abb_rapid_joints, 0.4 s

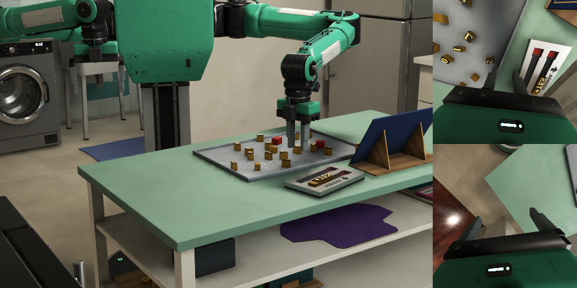R joints 96 43 -84 103 -84 99 -119, 574 -199 1100, 0 0 -100, 0 100 0, 110. L joints 88 47 -96 86 88 -81 -15, 660 320 940, 1 0 -100, 80 60 1, 34. Torso joints 658. Base. Camera 2295 -87 1450, -95 11 -29, 12 99 -2
T_ROB_R: MoveAbsJ [95.7,43.1,-83.6,103.3,-83.6,98.9,-119.1], vmax, fine, tool0;
T_ROB_R: g_MoveTo 110.0;
T_ROB_L: MoveAbsJ [87.6,47.4,-96.3,85.7,88.3,-81.5,-14.8], vmax, fine, tool0;
T_ROB_L: g_MoveTo 33.9;
Set_torso [657.6];
Set_base [0.0,0.0,0.0];

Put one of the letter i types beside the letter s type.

T_ROB_R: MoveAbsJ [96.0,43.0,-83.5,103.1,-83.3,99.3,-119.1], vmax, fine, tool0;
T_ROB_L: MoveAbsJ [87.2,52.5,-96.6,104.4,86.1,-82.1,-2.0], vmax, fine, tool0;
Set_torso [653.3];
Set_base [0.0,0.1,0.0];
